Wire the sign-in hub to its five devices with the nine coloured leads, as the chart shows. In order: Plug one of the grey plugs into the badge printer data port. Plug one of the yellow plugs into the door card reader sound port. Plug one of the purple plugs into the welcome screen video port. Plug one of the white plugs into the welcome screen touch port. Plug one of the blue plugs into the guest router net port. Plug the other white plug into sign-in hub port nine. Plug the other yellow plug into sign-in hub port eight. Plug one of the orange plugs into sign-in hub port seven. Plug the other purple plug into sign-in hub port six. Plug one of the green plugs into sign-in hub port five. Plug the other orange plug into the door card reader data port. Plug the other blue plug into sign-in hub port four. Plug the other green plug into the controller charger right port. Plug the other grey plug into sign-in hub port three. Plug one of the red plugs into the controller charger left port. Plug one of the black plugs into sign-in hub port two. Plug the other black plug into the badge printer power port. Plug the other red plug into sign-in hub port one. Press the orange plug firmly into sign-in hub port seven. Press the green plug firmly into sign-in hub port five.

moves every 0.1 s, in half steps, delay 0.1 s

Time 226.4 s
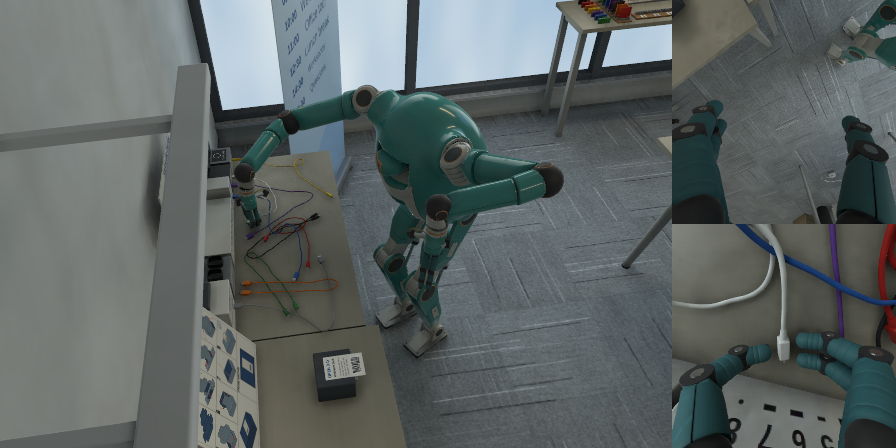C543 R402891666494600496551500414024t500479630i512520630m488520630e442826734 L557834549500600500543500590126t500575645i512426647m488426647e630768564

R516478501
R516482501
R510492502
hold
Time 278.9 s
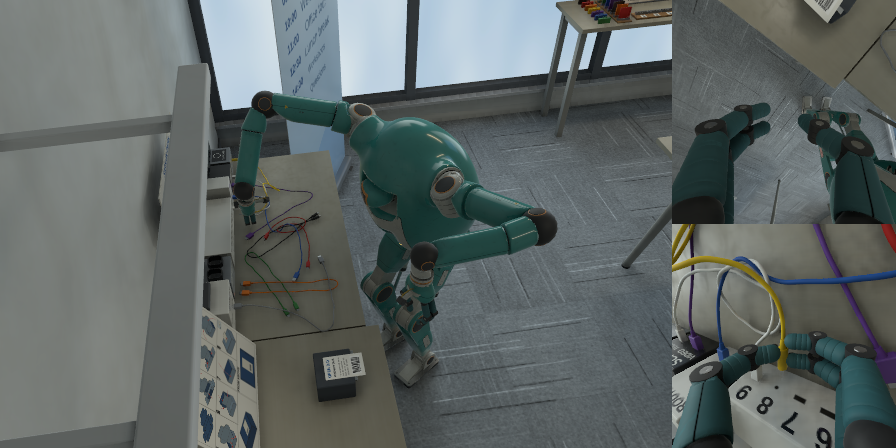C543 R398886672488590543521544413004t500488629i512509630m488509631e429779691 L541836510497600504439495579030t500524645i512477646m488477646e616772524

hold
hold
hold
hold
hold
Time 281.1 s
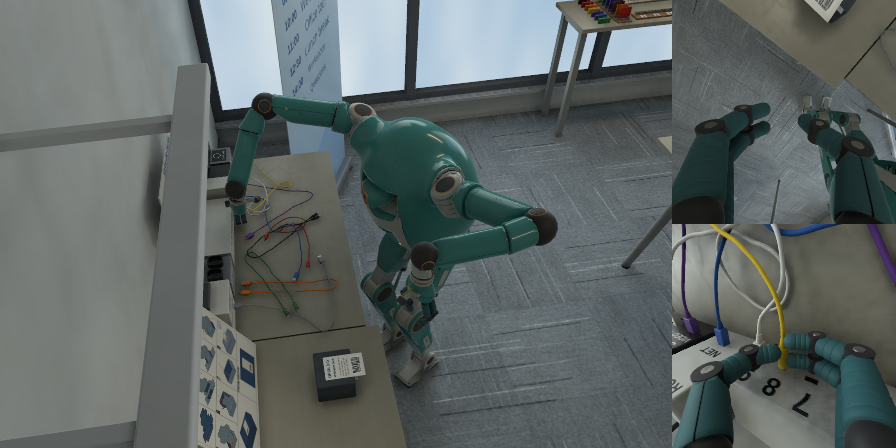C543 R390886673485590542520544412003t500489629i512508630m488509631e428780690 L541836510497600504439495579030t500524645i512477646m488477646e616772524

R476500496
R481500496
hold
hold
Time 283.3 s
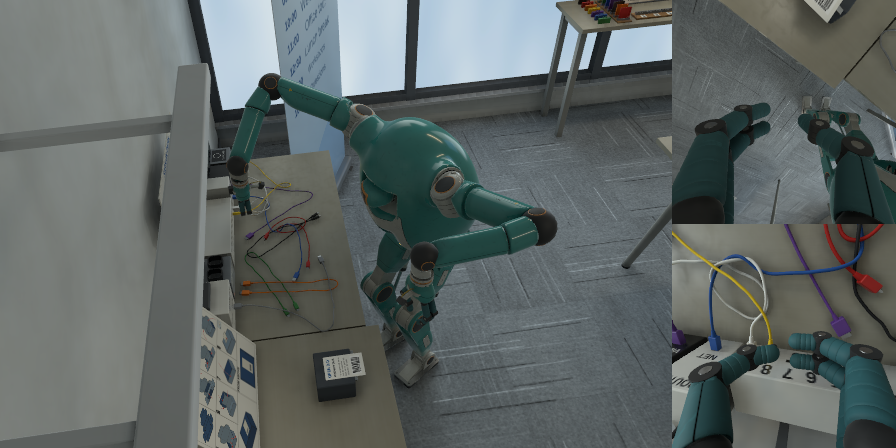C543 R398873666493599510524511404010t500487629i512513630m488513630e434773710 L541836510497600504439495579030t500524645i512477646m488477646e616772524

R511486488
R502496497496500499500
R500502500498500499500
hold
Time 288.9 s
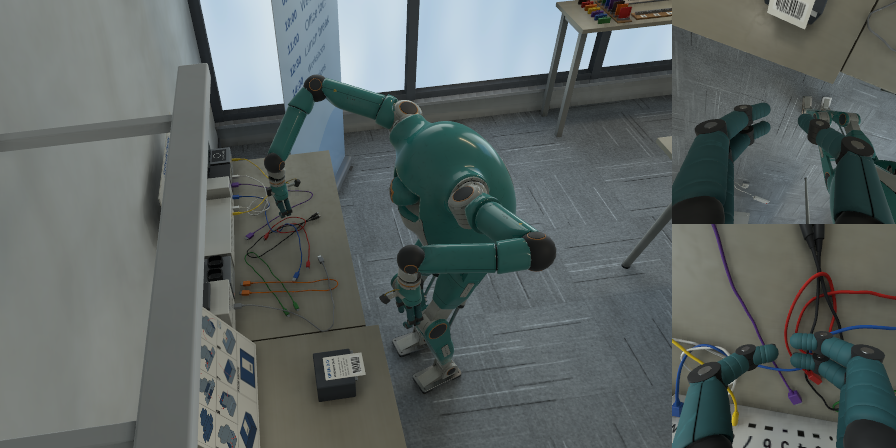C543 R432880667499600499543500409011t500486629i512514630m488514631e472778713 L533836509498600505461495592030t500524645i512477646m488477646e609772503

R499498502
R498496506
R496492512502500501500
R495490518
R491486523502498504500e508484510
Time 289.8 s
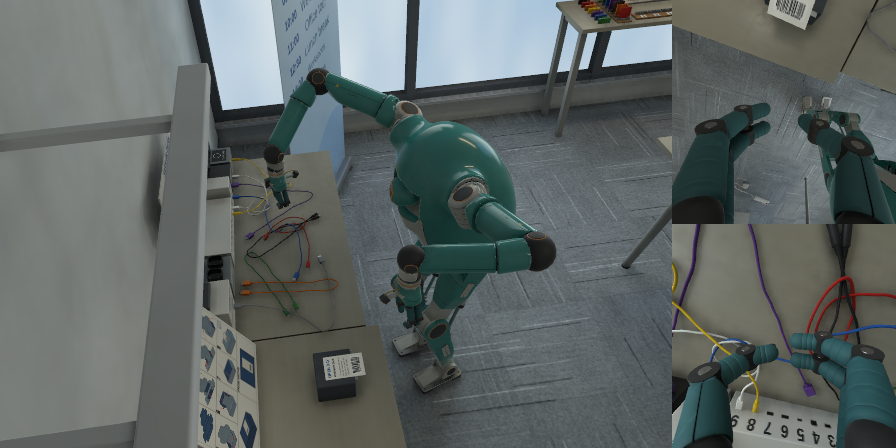C543 R429874676495600502544504410011t500486629i512514630m488514631e474774717 L534836509498600505461495592030t500524645i512477646m488477646e609772503

R492476550504498505500e519476525 Le497496501
R495474553503498502500e522476525
R500476556503498502500e522480528
R502474557e528482537
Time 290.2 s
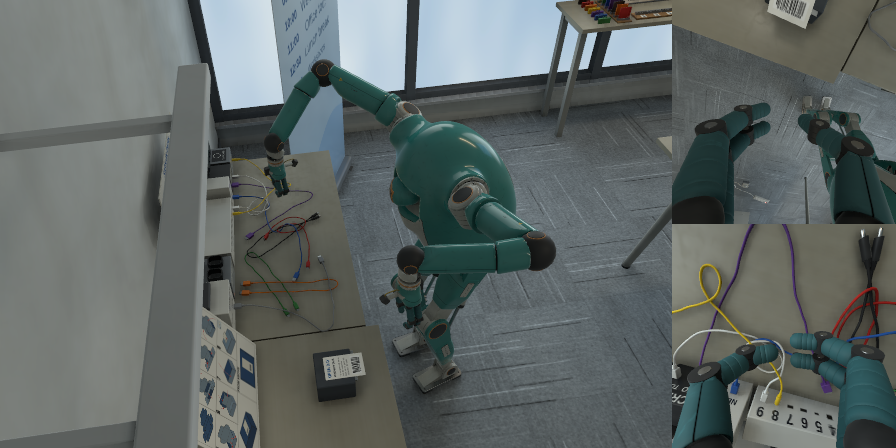C543 R428869688493600505545508411011t500486629i512514630m488514631e479769723 L534836509498600505461495592030t500524645i512477646m488477646e609772503

R506478558502498501500e530484538
R512486560500498500500e530488538
R514486554498498499500e531490539
R517492549497500498500e530498541
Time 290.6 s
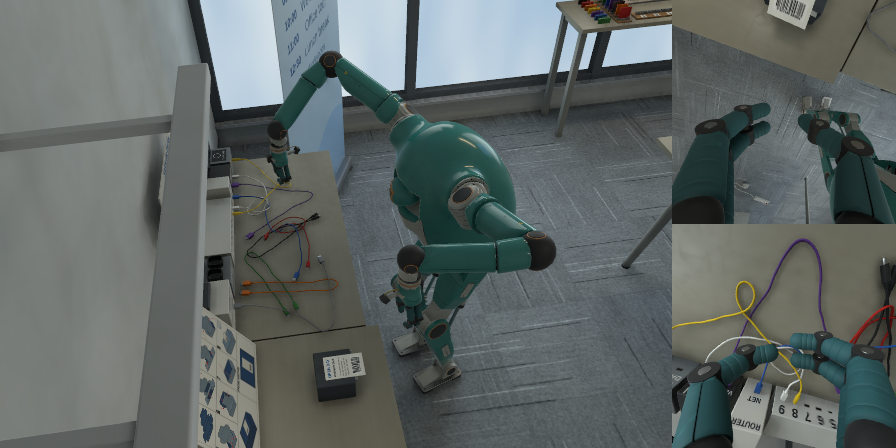C543 R430865700491599504546508412011t500486629i512514630m488514631e485766731 L533836509498600505461495592030t500524645i512477646m488477646e609772503

R520498548497500498500e532504542
R519500543494502498500e530508541
R517504536494506498500e529514539
R514506529494508498500e525520537
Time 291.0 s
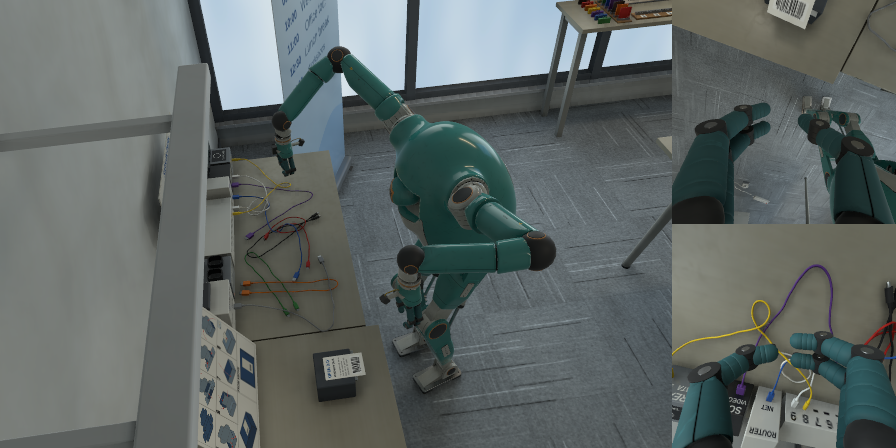C543 R434865710492600500545504411011t500486629i512514630m488514631e492767741 L533836509498600505461495592030t500524645i512477646m488477646e609772503

R512512525494510498500e520528534
R506512519494514498500e517532531
R504516512494514498500e512536528
R503520507494514498500e507540525
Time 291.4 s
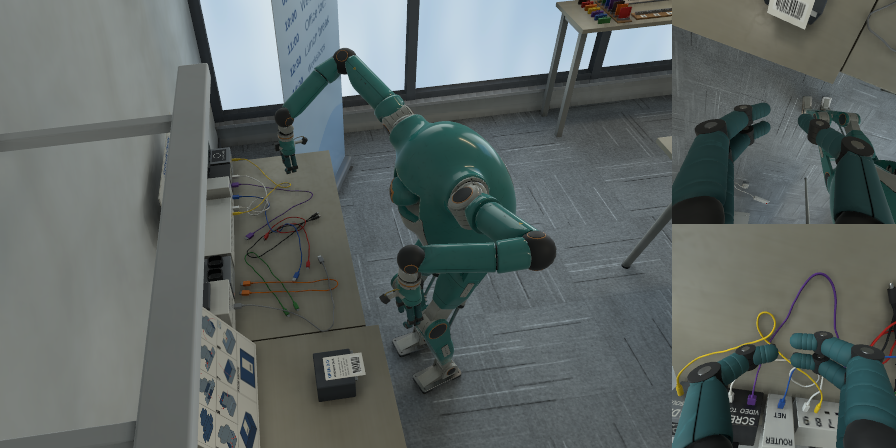C543 R436867714493600496538499407011t500486629i512514630m488514631e497773748 L534836509498600505461495592030t500524645i512477646m488477646e609771503

R499522497494514498500e504542522
R497524486495512497500e495544514
R498526474495508497500e488544506
R498526467495506497500e486542503
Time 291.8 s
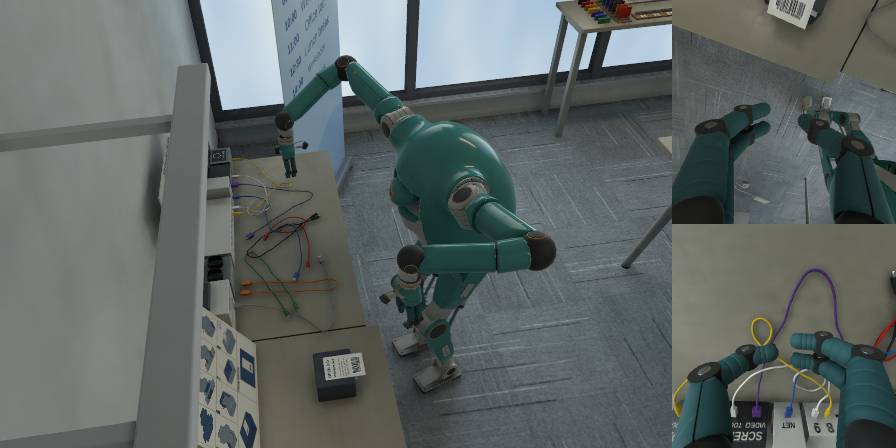C543 R436872712495600491529493405011t500486629i512514630m488514631e498782752 L534836509498600505461495592030t500524645i512477646m488477646e609772503

R499526463496504495500e481548499
R496526456496502495500e477546494
R495524451496500495500e470538487
R498522447499498494500e468534480 Le500504500
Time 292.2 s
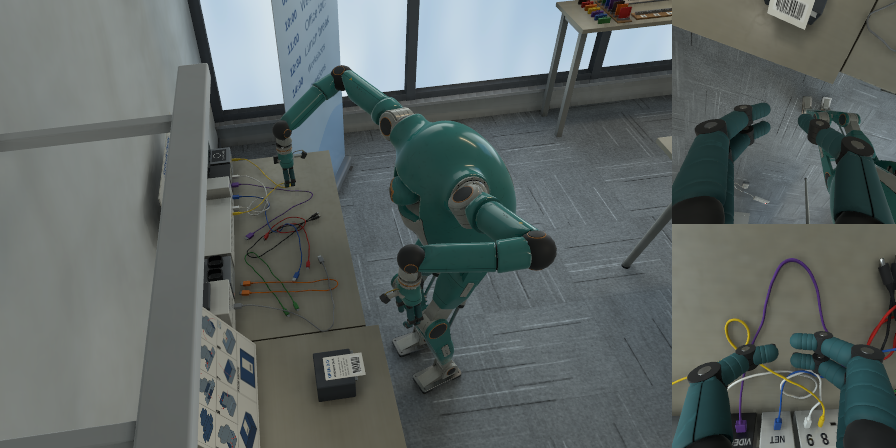C543 R436878703499599488527489404011t500486629i512514630m488514631e494792752 L534836509498600505461495592030t500524645i512477646m488477646e609771503

R494514445499496497500e469530478
R496512443501496498500e468524476
R494510445501494498500e468520473
R492504445503494499500e467514470
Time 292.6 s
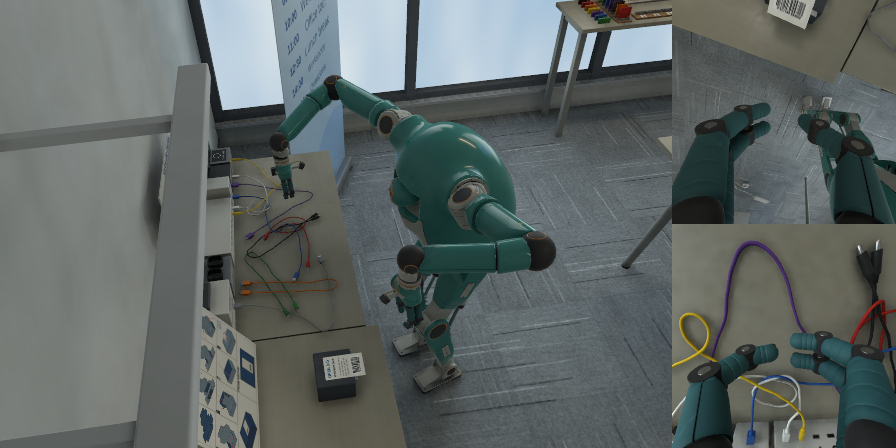C543 R435881691502599489529489405011t500486629i512514630m488514631e487799747 L534836509498600505461495592030t500524645i512477646m488477646e609772503

R493504447504494501500e467512467
R495500451504492501500e470508469
R495498455504492501500e471504468
R495498458504494501500e473502469
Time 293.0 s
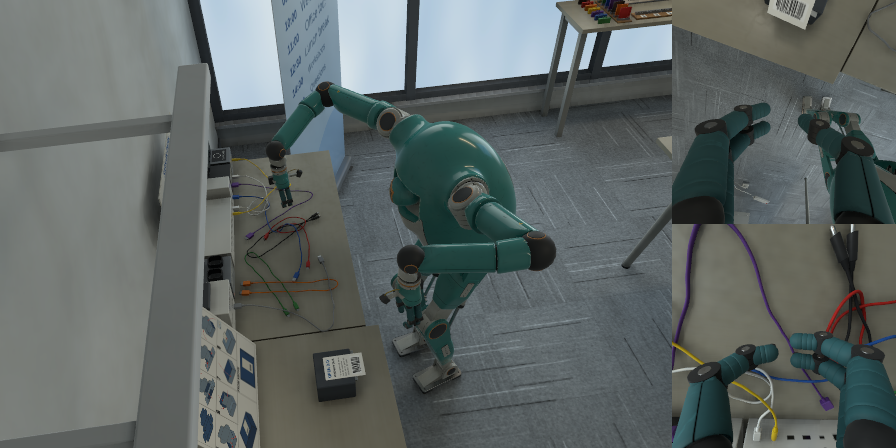C543 R434882680502600492535491407011t500486629i512514630m488514631e479801741 L534836509498600505461495592030t500524645i512477646m488477646e609772503

R492492463505494503500e476498471
R494496467505494503500e478500472
R494492469505494503500e481496475
R495492475505496503500e484496477
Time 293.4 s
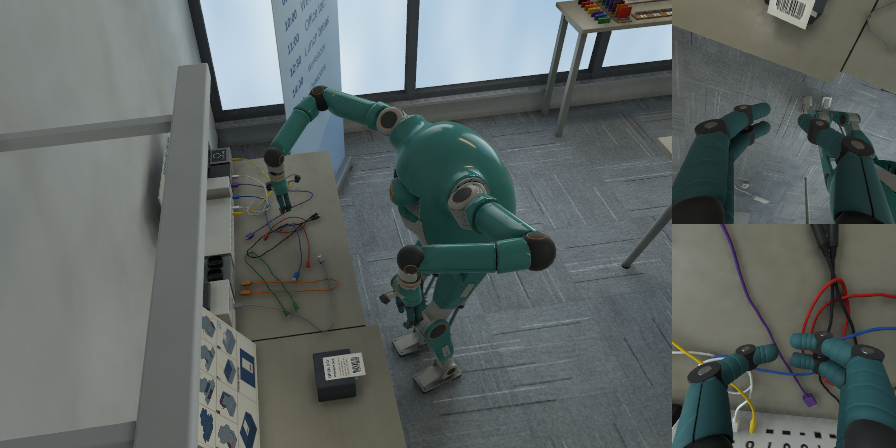C543 R432880672501600496539496408011t500486629i512514630m488514631e474801734 L533836509498600505461495592030t500524645i512477646m488477646e609772503

R495494479503496502500e486496481
R497494483503496502500e490496486
R499498487e494498491
R497496491502498501500e496496492
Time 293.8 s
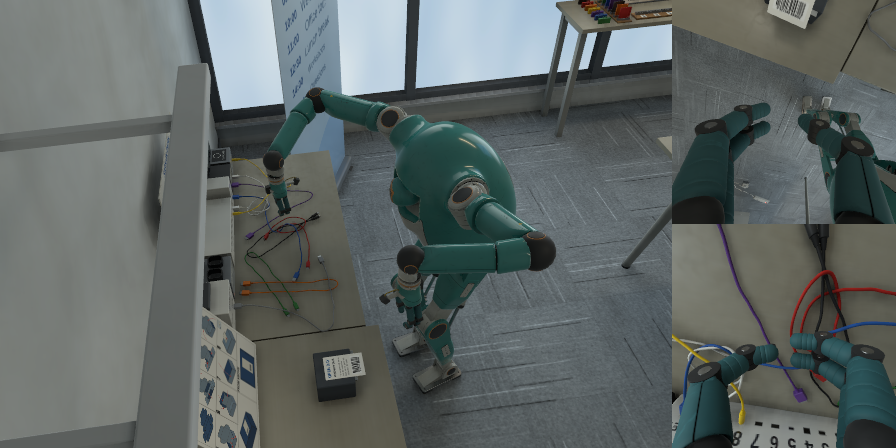C543 R431879667499600499542499409011t500486629i512514630m488514631e471801730 L533836509498600505461495592030t500524645i512477646m488477646e609772503

hold
hold
hold
hold
R502528497499502502500
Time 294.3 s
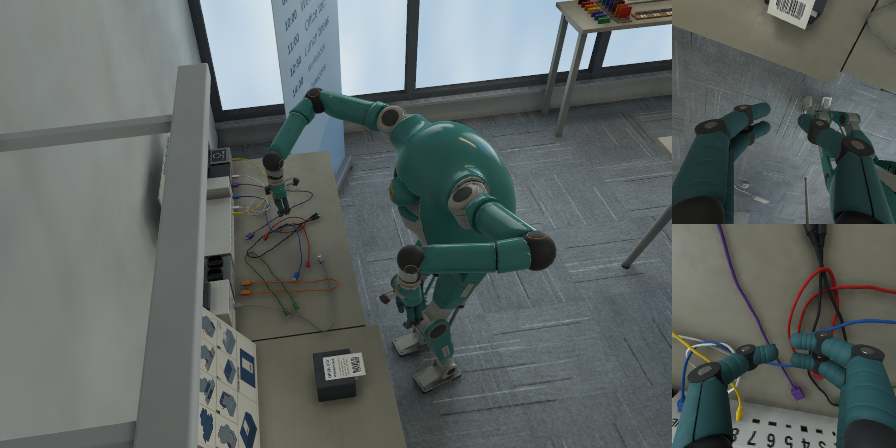C543 R431879667499600499542500409011t500486629i512514630m488514631e470800729 L533836509498600505461495592030t500524645i512477646m488477646e609771503

R503556495499504504500
R505560496
R501546498499502502500
R500526500
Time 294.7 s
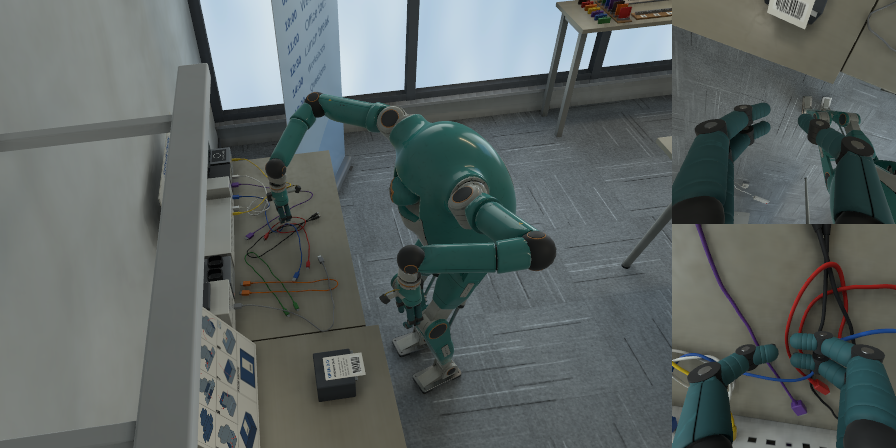C543 R431888666497600499541500409011t500486629i512514630m488514631e470805728 L533836509498600505461495592030t500524645i512477646m488477646e609771503

hold
Ri500499500
Rt500504500i500496500m500495499
Rt500505500i500495500m500495500
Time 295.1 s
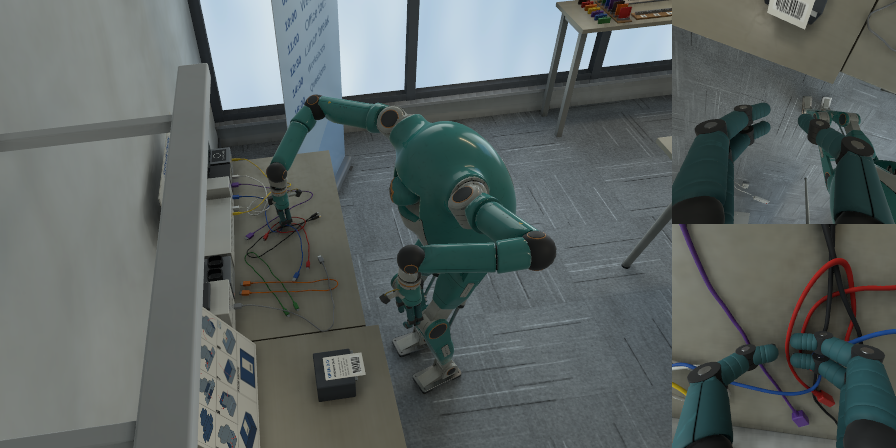C543 R431891666497600499540500408011t500486629i512514630m488514631e470806727 L534836509498600505461495592030t500524645i512477646m488477646e609771503

Ri500495500m500495500
Rt500504500i500495500m500495500
Ri500495500m500495500
Rt500504500i500495500m500494500
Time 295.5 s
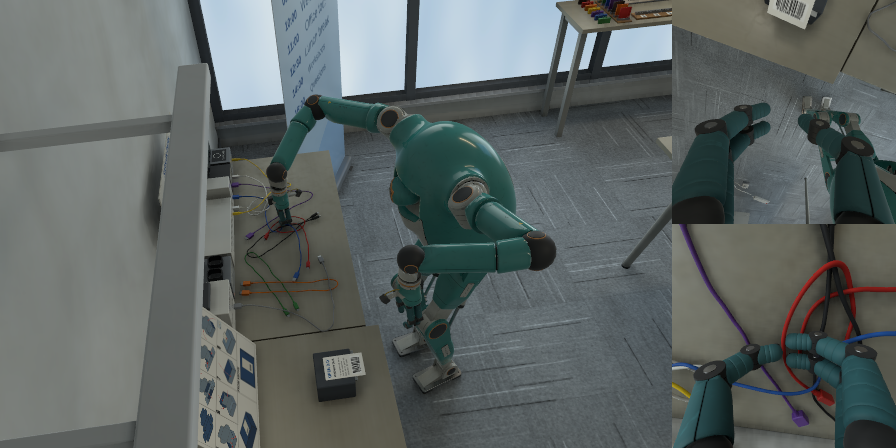C543 R431891666497600499540500408001t500490630i512509631m488509631e470806727 L534836509498600505461495592030t500524645i512477646m488477646e609771503

Rt500505499i500494499m500494499
Rt500500499i500494499m500493499
Rt500501499i500496499m500496499
Rt500504497i500497498m500497497
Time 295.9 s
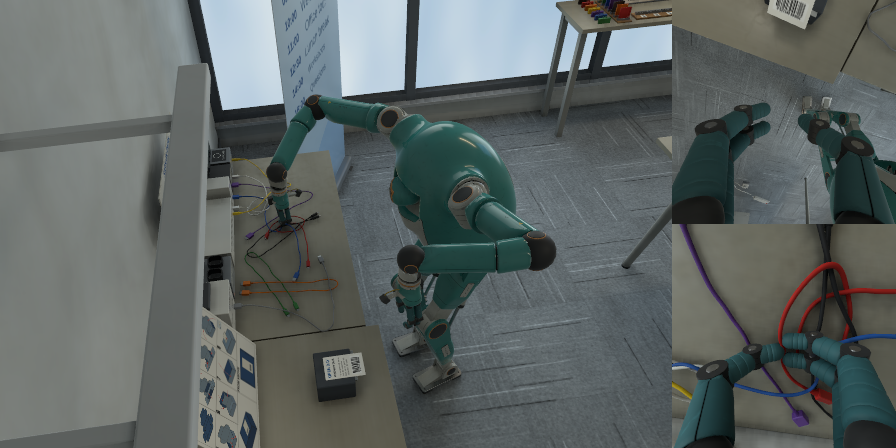C543 R431891666497600499540500408000t500491631i512506632m488505632e470806727 L534836509498600505461495592030t500524645i512477646m488477646e609771503

hold
hold
Rm500497498
hold
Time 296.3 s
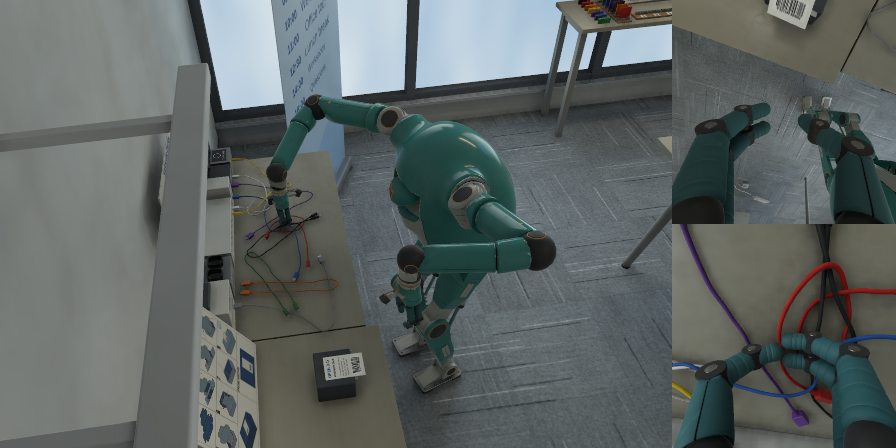C543 R431891666497600499540500408000t500491630i512505632m488505631e470806727 L534836509498600505461495592030t500524645i512477646m488477646e609771503

hold
hold
R520490514500502500500
R541480526500506500500
R556478534500510500500
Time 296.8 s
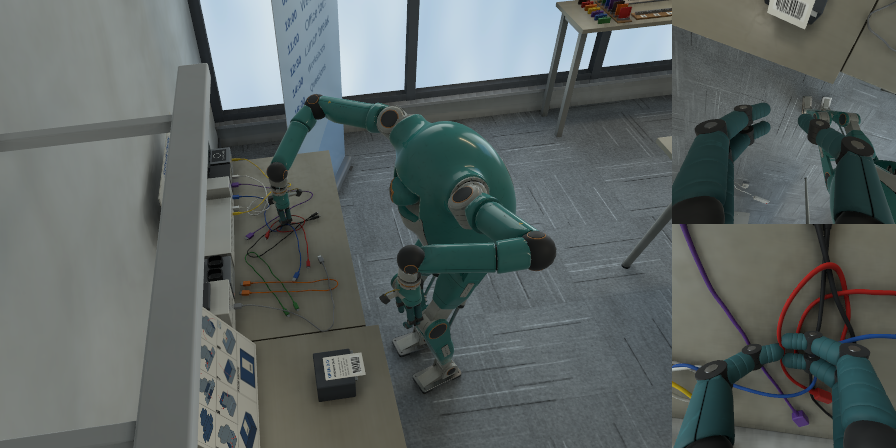C543 R433890667497600499540500408000t500491630i512505631m488505631e470805729 L533836509498600505461495592030t500524645i512477646m488477646e609771503

R564478534500516500500
R558468526500530500500
R550458513500548500500
R537446496500568500500
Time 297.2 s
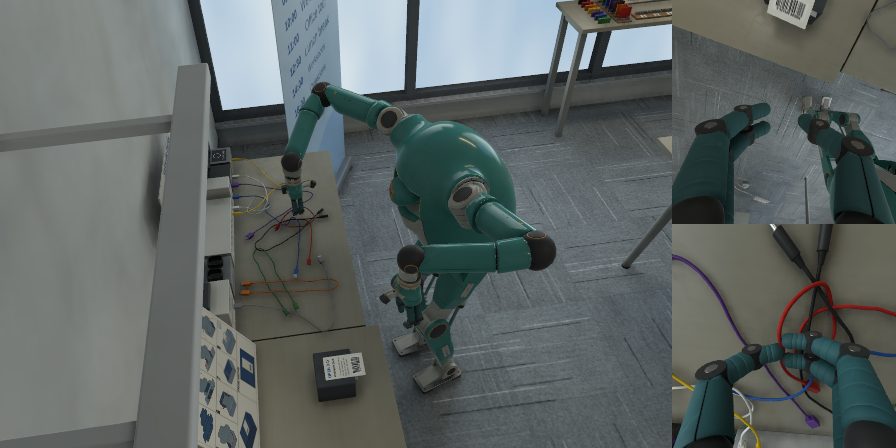C543 R446885674496600499526500403000t500491630i512505631m488505631e477798738 L534836509498600505461495592030t500524645i512477646m488477646e609771503

R527440485501580498500e501472498
R520440482501582498500
R517442483502580501500
R512452486502564501500
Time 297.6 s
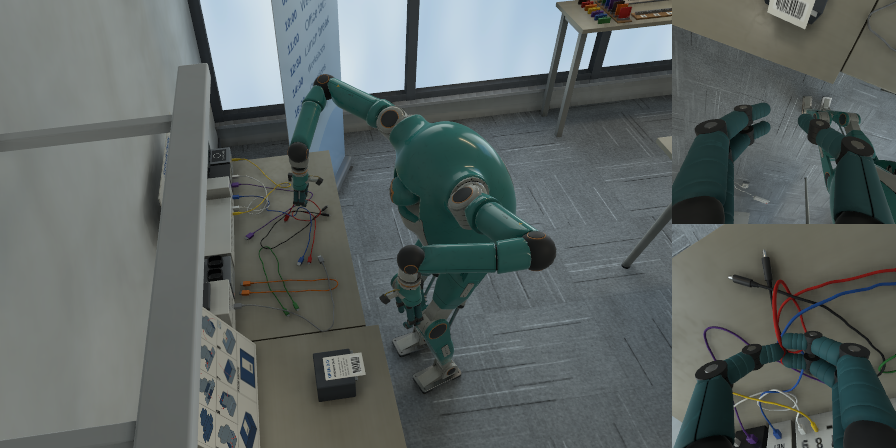C543 R453873671497600500471499404000t500491630i512505631m488505631e479792739 L534836509498600505461495592030t500524645i512477646m488477646e609772503

R510470490501544498500
R505484493498522499500
hold
R500500500500502500500
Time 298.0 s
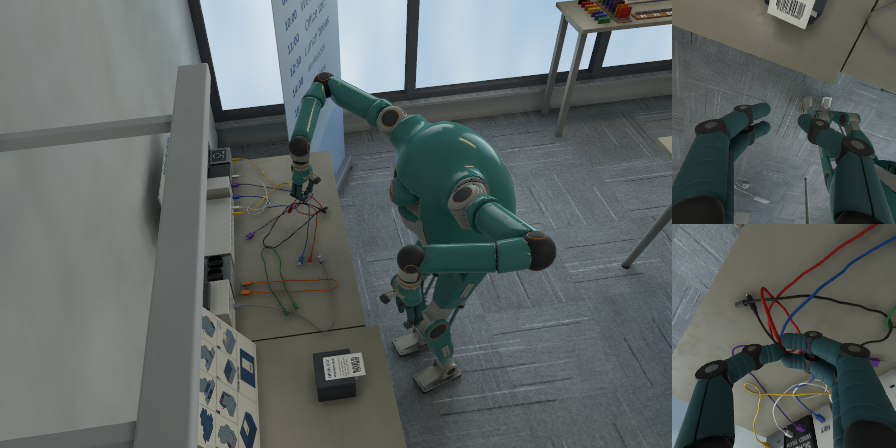C543 R455865669498600501440500420000t500491630i512505631m488505631e479790739 L533836509498600505461495592030t500524645i512477646m488477646e609772503

hold
hold
hold
hold
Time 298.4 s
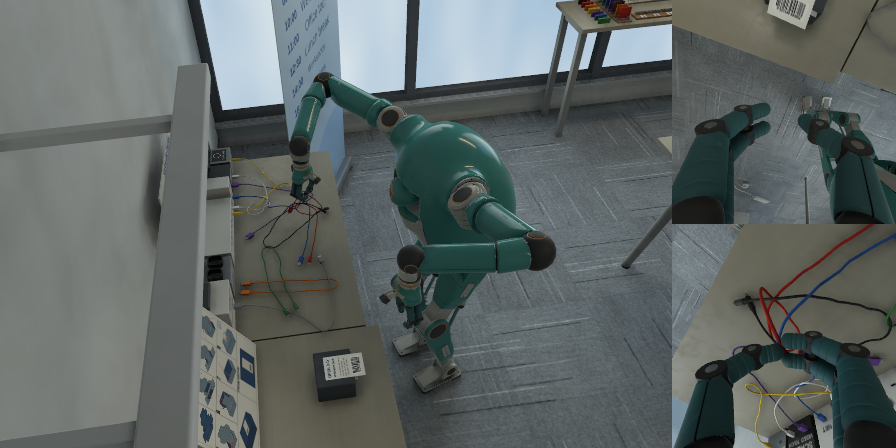C543 R455865669498600501439500421000t500491630i512505631m488505631e479790739 L533836509498600505461495592030t500524645i512477646m488477646e609772503

hold
hold
R498496496500518500500i500497498
R493492493500540500500t500504498m500496498
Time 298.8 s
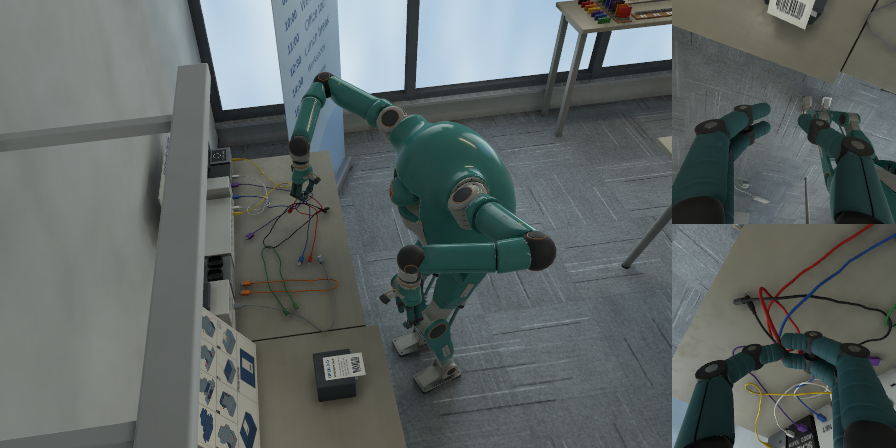C543 R455865669498600501439500421000t500491630i512505631m488505631e479790739 L533836509498600505461495592030t500524645i512477646m488477646e609772503

R489488488502558501500
R489486485502572501500
R489486485501578503500
R487484486501582503500e490494486
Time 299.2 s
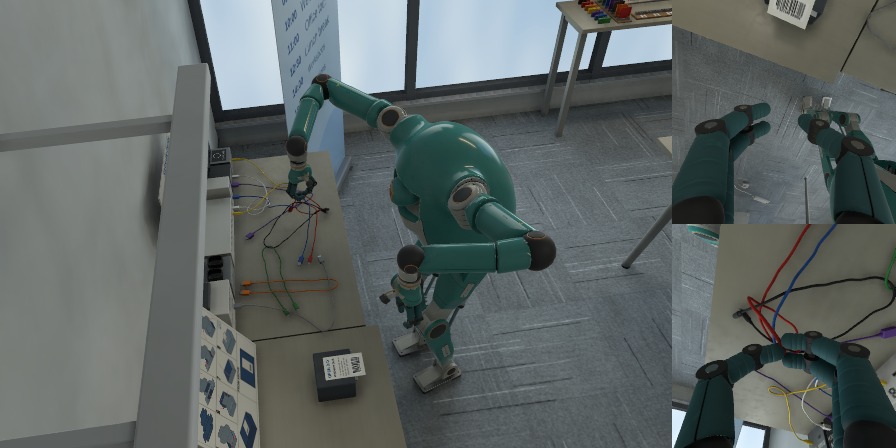C543 R453863667499600502413500451000t500492630i512505631m488505631e476791737 L533836509498600505461495592030t500524645i512477646m488477646e609772503

R487484486501582503500
R487486486501582503500
R490488490502582501500
R488484492502582501500
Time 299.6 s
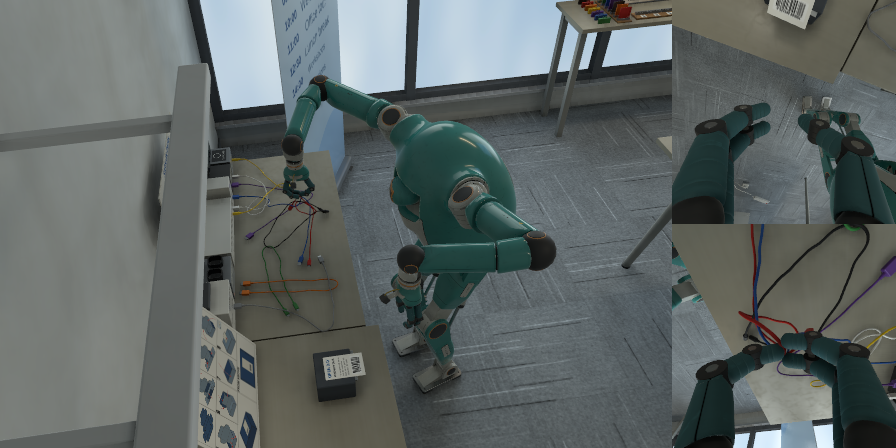C543 R450860664500600501401499511000t500492630i512505631m488505631e474791734 L534836509498600505461495592030t500524645i512477646m488477646e609771503

R488486492501580503500
R490486490501574503500
R492488494502560501500
R495492497500542500500
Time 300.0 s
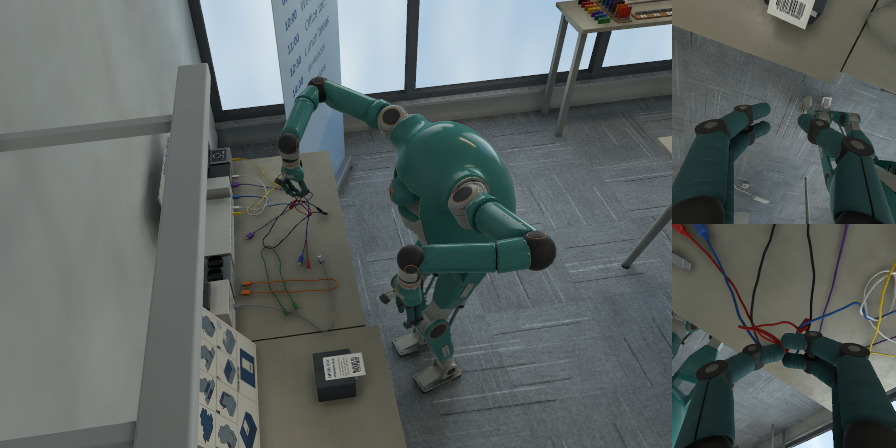C543 R448856662501600501424500565000t500492630i512505631m488505631e473791732 L533836509498600505461495592030t500524645i512477646m488477646e609771503

R497496498500522500500
R498498499500508500500
R500500500
hold
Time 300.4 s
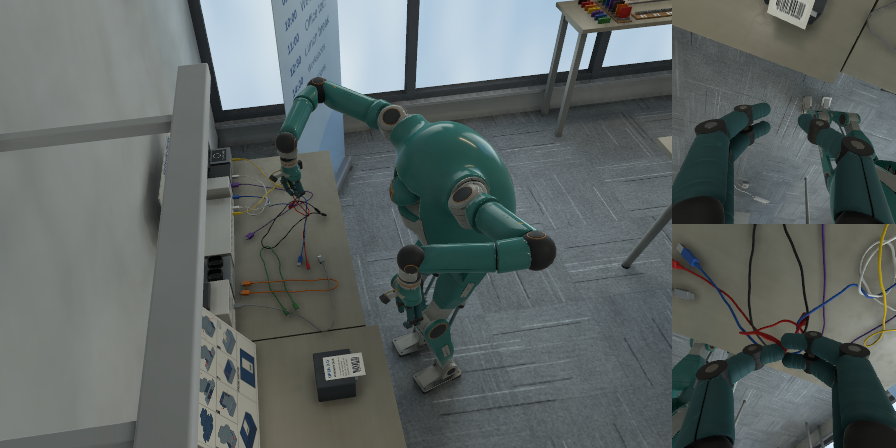C543 R447855662501600501439500579000t500492630i512505631m488505631e472791731 L533836509498600505461495592030t500524645i512477646m488477646e609771503

hold
hold
R497504498500476500500
R493508495500452500500e496496495
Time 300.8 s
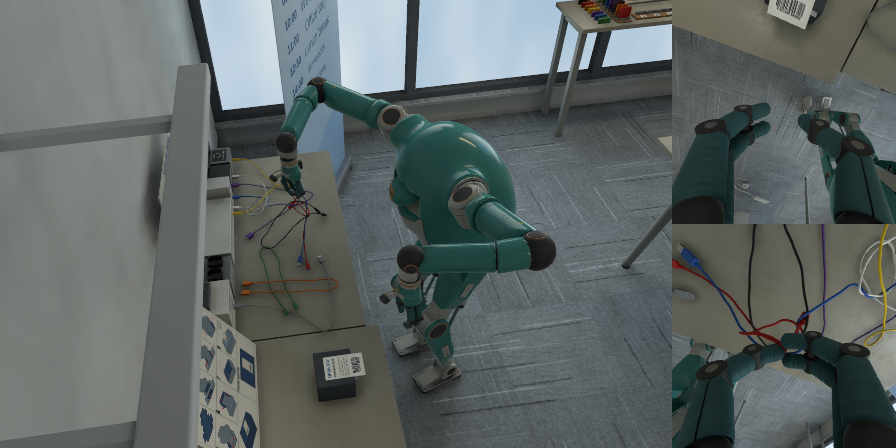C543 R447855662501600501439500579000t500492630i512505631m488505631e473791731 L533836509498600505461495592030t500524645i512477646m488477646e609771503

R491510496498434499500e496498495
R489510495498420499500
R489512495499414497500
R489512495499414497500
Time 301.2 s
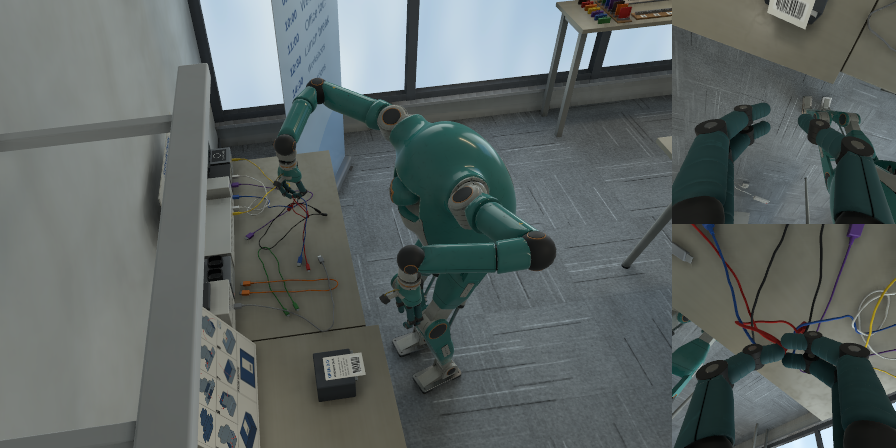C543 R445858661500600501409500542000t500492630i512505631m488505631e471792730 L534836509498600505461495592030t500524645i512477646m488477646e609772503

R490514498498416499500
R490516498498414499500
R488520499499414497500
R486524500499414497500e496506495
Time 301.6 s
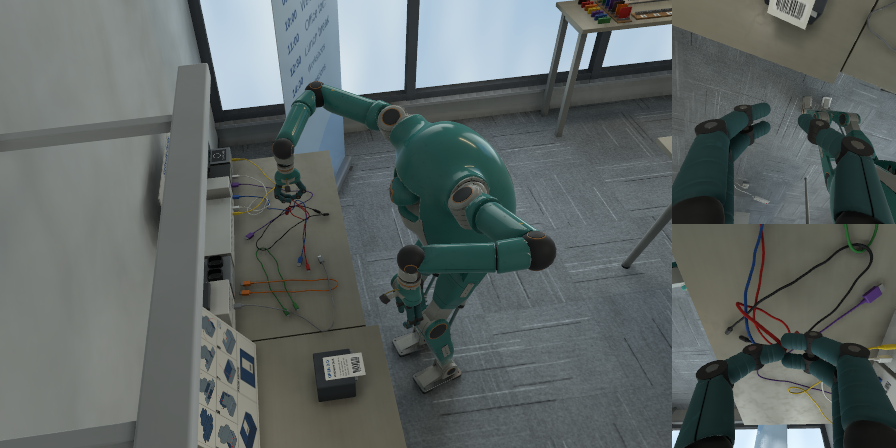C543 R443861660499600501402500479000t500492630i512505631m488505631e470794729 L534836509498600505461495592030t500524645i512477646m488477646e609771503

R486528503498414499500
R488532506498414499500
R494538515498418499500
R500542524498426499500
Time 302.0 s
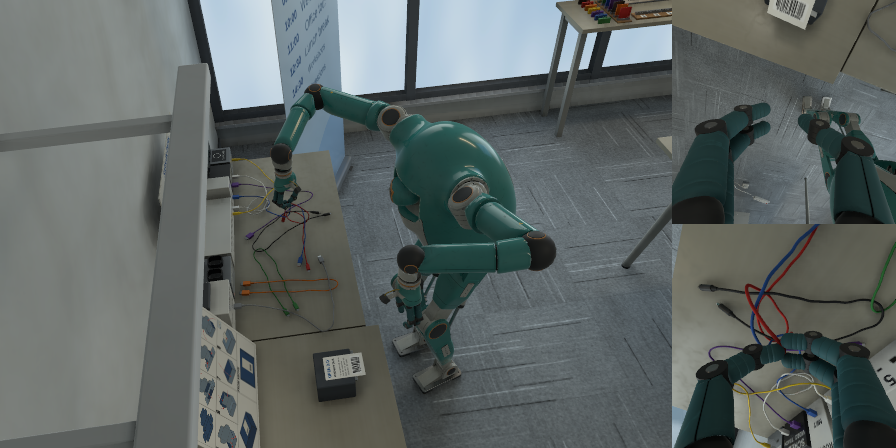C543 R440867660498600501435500424000t500492630i512505631m488504631e470797728 L533836509498600505461495592030t500524645i512477646m488477646e609771503

R510550538500446500500
R515554549500464500500
R516546543500478500500
R514532532500486500500
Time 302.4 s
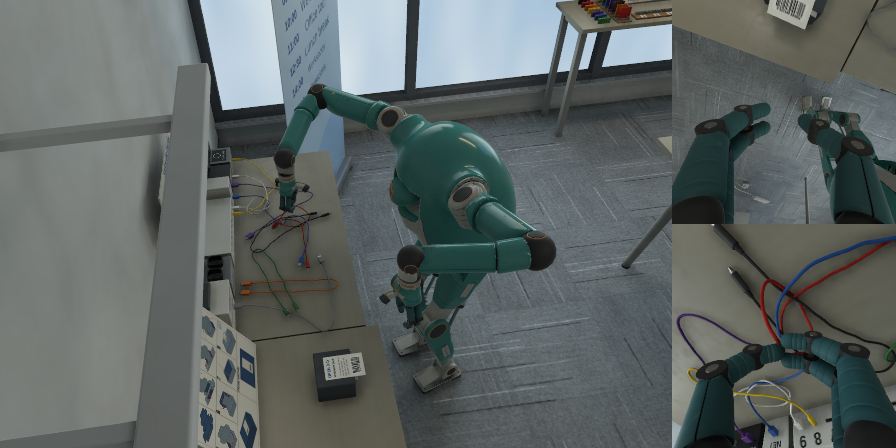C543 R441877668498600500472500404000t500492630i512505631m488504631e474799734 L533836509498600505461495592030t500524645i512477646m488477646e609771503

R507516517500492500500
hold
hold
hold
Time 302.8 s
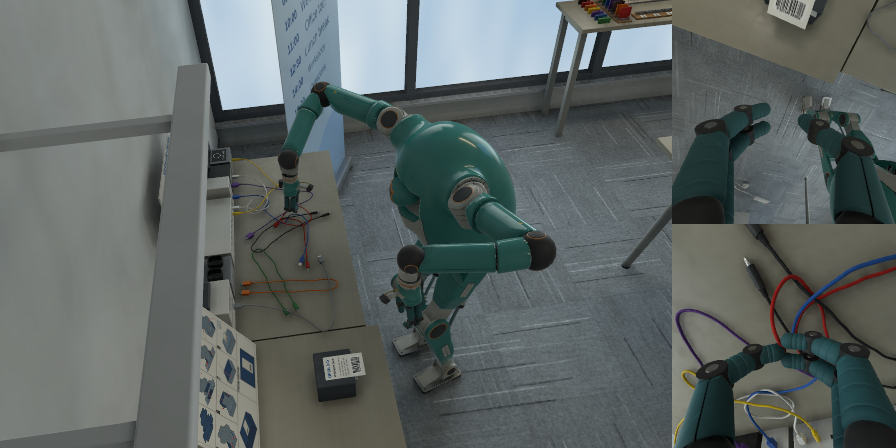C543 R443882673497600500479500402000t500492630i512505631m488504631e476799736 L534836509498600505461495592030t500524645i512477646m488477646e609771503

hold
hold
R500500500484490501500
R502500501467480502500t500504498
